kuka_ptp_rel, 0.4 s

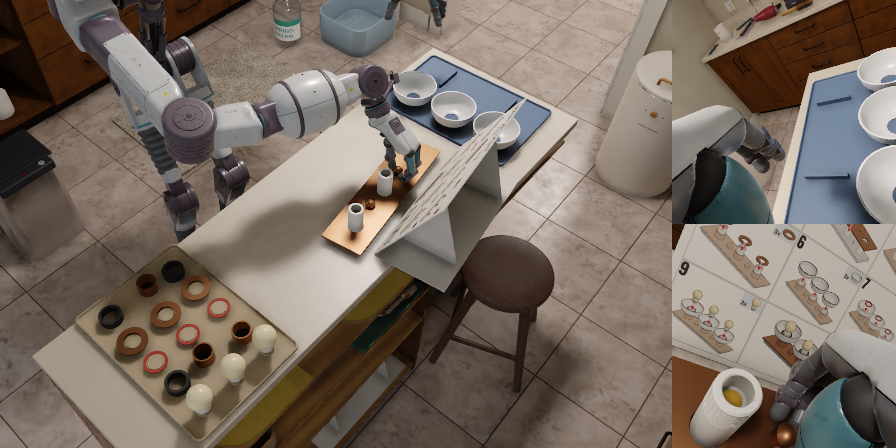R joints 96 0 -90 83 38 -83 82, 710 291 42, -1 -1 -100, 100 8 -1, 25, tips 21 36 153, 34 80 154, 9 81 154. L joints 116 119 -93 137 56 -76 67, 382 612 194, 1 0 -100, -70 -71 0, 119, tips 22 14 152, 34 -130 153, 9 -130 155. Torso joints 490. Camera 1557 -551 1267, -50 38 -78, 60 80 0

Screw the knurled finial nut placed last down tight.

R: PTP_REL {A1 3.94, A2 5.72, A3 -3.78, A4 -0.40, A5 18.25, A6 25.56, A7 -38.72}
R: GRIP(21.2)
R: SET_thumb({thumb_x -0.1, thumb_y 3.2, thumb_z 0.0})
R: SET_index({index_x 0.0, index_y -2.5, index_z 0.3})
R: SET_middle({middle_x 0.0, middle_y -2.8, middle_z 0.1})
L: PTP_REL {A1 -0.04, A2 0.01, A3 -0.11, A4 -0.05, A5 -0.06, A6 0.09, A7 -0.01}
